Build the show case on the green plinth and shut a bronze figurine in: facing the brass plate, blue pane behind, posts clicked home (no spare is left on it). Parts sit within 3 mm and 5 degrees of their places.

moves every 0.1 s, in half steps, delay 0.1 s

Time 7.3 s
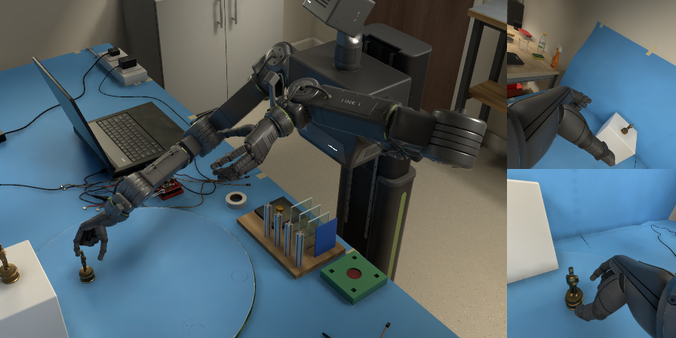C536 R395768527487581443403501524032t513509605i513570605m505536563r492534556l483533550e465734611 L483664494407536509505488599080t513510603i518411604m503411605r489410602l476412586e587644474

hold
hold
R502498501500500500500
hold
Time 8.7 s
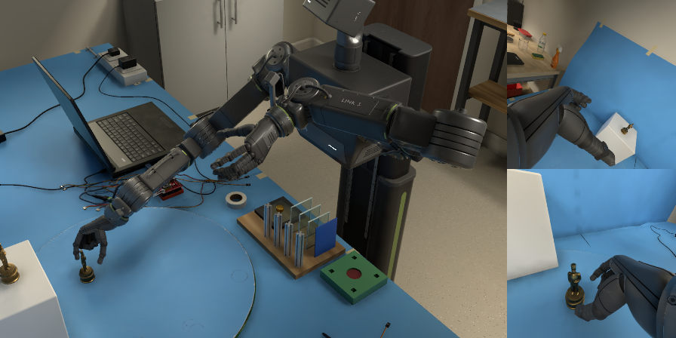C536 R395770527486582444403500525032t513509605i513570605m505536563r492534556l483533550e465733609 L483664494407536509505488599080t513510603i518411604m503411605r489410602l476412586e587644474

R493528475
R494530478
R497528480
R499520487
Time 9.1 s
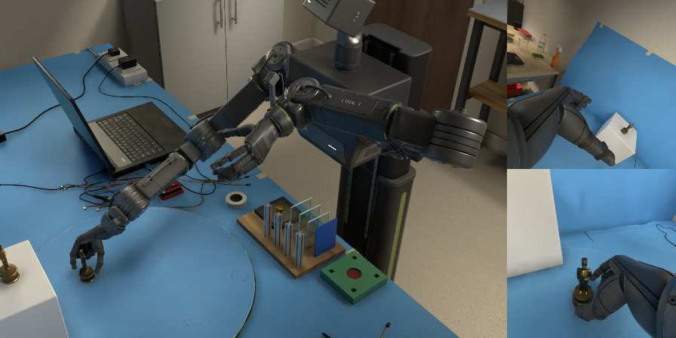C536 R393774522487582444403500523032t513509605i513570605m505536563r492534556l483533550e466732603 L483664494407536509505488599080t513510603i518411604m503411605r489410602l476412586e587644474

hold
hold
Rt500503500i500497500
Rt500505500i500495500
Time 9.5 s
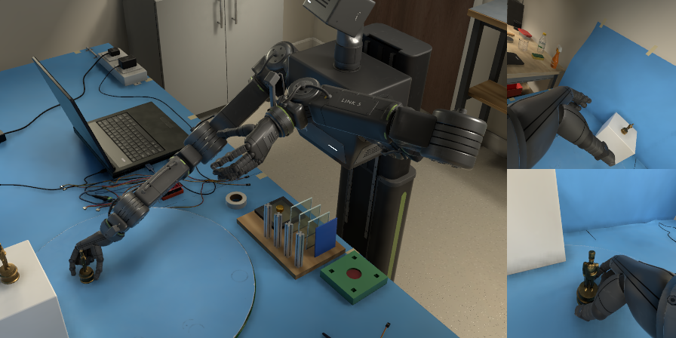C536 R393777520487582444403500523032t513509605i513570605m505536563r492534556l483533550e467731600 L483664494407536509505488599080t513510603i518411604m503411605r489410602l476412586e587644474

Rt500505500
Rt500504500i500495500
Rt500504500i500495500
Rt500499500i500495500
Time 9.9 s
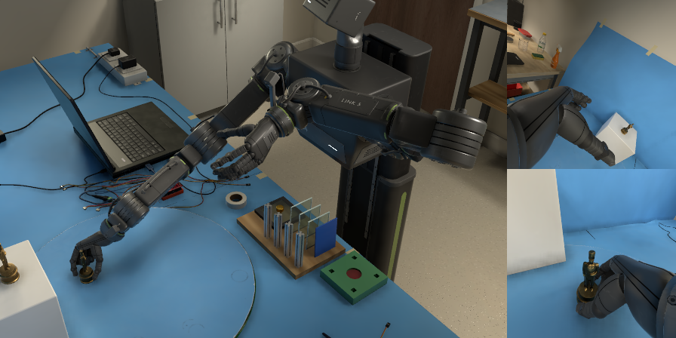C536 R393777520487582444403500523025t513513605i513564605m505536563r492534556l483533550e467731600 L483664494407536509505488599080t513510603i518411604m503411605r489410602l476412586e587644474

Ri500495500
Ri500495500
Ri500495500
Ri500495500
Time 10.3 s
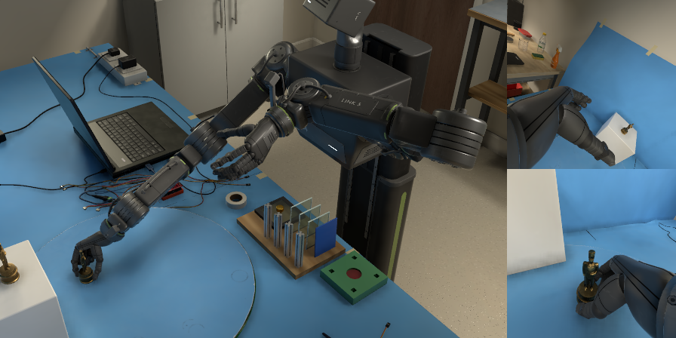C536 R393777520487582444403500523022t513512605i513558606m505536563r492534556l483533550e467731600 L483664494407536509505488599080t513510603i518411604m503411605r489410602l476412586e587644474

Rt500502500i500498500
Rt500508499i500494498m500500499r500500499l500500499
Rt501515498i502488496m500500497r500500497l500500498
Rt501517497i502485495
R501498503m500500497l500500498
Rt502517497i502484495m500500497r500500498l501500498
Rr500500498
Rm500500497r500500498l500500498
hold
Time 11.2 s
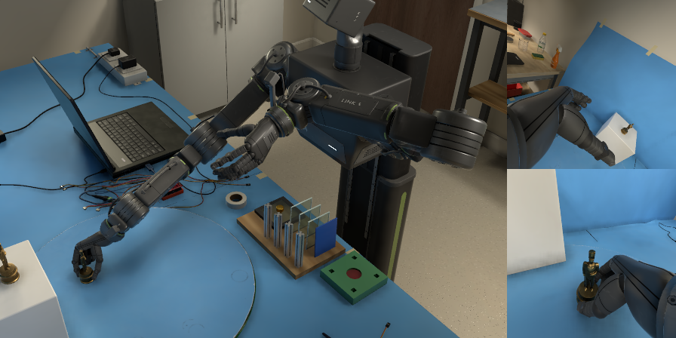C536 R393777520487582444403500523018t512515604i513555605m506537557r492534551l483533547e467731600 L483664494407536509505488599080t513510603i518411604m503411605r489410602l476412586e587644474

Rm500500497r500500498l500500498
hold
R501492503
R501484503m500501498r500501498l500501498
R501480503
hold
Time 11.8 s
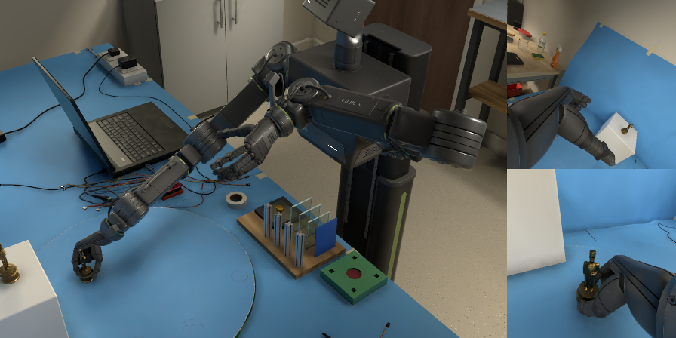C536 R393776521487582444403500523018t512515604i513555605m506537554r492534549l482534544e467731600 L483664494407536509505488599080t513510603i518411604m503411605r489410602l476412586e587644474

R504490502t502518496r499501499l500501499
R504494502i503483494
hold
hold
R501494503
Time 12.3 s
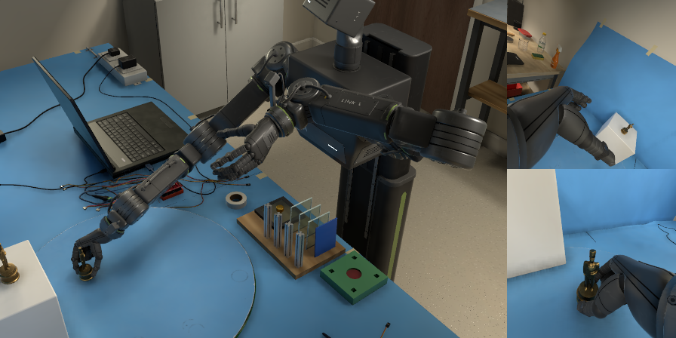C536 R393775520487582444403500523018t513515604i513555605m506538553r491535547l482535543e466731601 L483664494407536509505488599080t513510603i518411604m503411605r489410602l476412586e587644474

R501486503e496486498 L503490503e498492499
R501472503e496470498 L503474503e498476499
R501454503e496454498 L503454503e498458499
R501438503e498446499 L501440503e499446502
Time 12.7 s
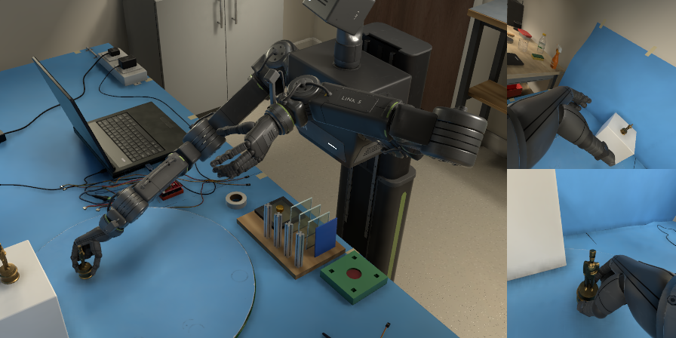C536 R393771520487582444403500523018t513515604i513555605m506538553r491535547l482535543e466727601 L483661494407536509505488599080t513510603i518411604m503411605r489410602l476412586e588641474

R503434503e498444499 L501436503e499444502
R503436503e499444497 L501440503e497446501
R501442503e500444496 L501442503e498446499
R501444503e500444496 L502444501e498446499
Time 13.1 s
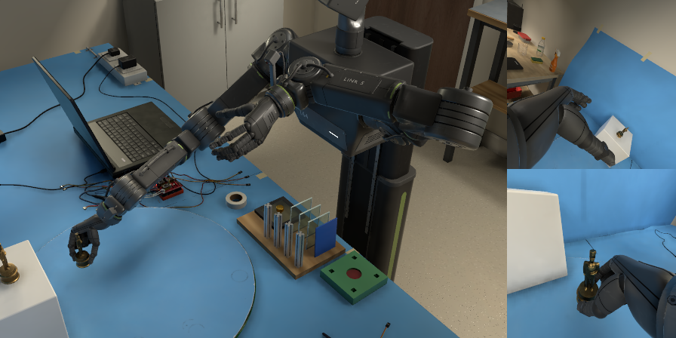C536 R393762521487582444403500523018t513515604i513555605m506538553r491535547l482535543e466721602 L483652494407536509505488599080t513510603i518411604m503411605r489410602l476412586e588634474

R502444501e500444496 L503446503e498446499
R501448503e500444496 L503450503e496450498
R501462503e503450493 L503462503e495456496
R503478503
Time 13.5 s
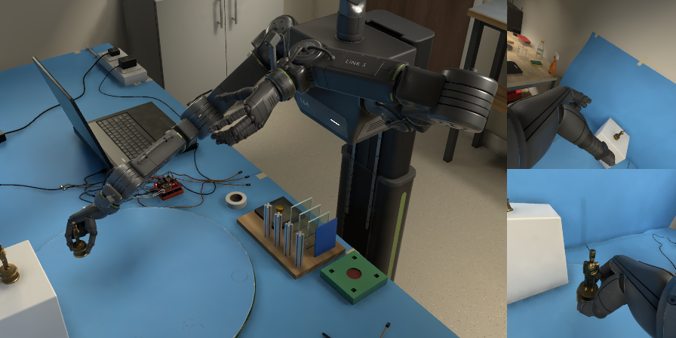C536 R393754520487582444403500523018t513515604i513555605m506538553r491535547l482535543e466712601 L483643494407536509505488599080t513510603i518411604m503411605r489410602l476412586e588625474

hold
hold
hold
hold
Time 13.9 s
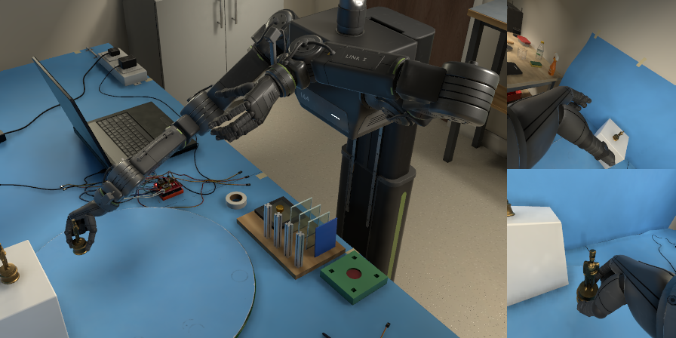C536 R393752521487582444403500523018t513515604i513555605m506538553r491535547l482535543e466708601 L483642494407536509505488599080t513510603i518411604m503411605r489410602l476412586e587622474

hold
B496501502
B486502506
B474503512
B463504517
